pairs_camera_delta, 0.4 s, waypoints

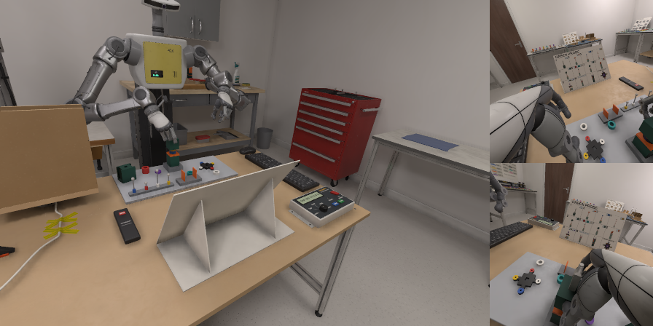R -335 -101 1113, 20 78 59, 58 40 -71, 26, tips 15 20 123, 18 76 123, 7 49 68, -11 47 60. L -140 -208 1174, -41 90 15, -60 -39 70, 23, tips 15 -23 122, 17 -78 124, 7 -47 80, -11 -43 71. Base. Camera 557, 10 -90 -42

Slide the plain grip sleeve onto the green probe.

R: position x=-2 y=+22 z=+10 rotation rx=+0.0 ry=+0.0 rz=+0.0 grip=-16 thumb thumb_x=+1 thumb_y=+13 thumb_z=-3 index index_x=+2 index_y=-13 index_z=-4 middle middle_x=+0 middle_y=+0 middle_z=+0 ring ring_x=+0 ring_y=-1 ring_z=+0 | L: position x=+0 y=+0 z=+0 rotation rx=-0.5 ry=+0.1 rz=-0.2 thumb thumb_x=+0 thumb_y=-1 thumb_z=+0 index index_x=+0 index_y=+1 index_z=+0 middle middle_x=+0 middle_y=+0 middle_z=-1 ring ring_x=+0 ring_y=+0 ring_z=+0 | base forward=+0 left=+0 turn_left=+0.0
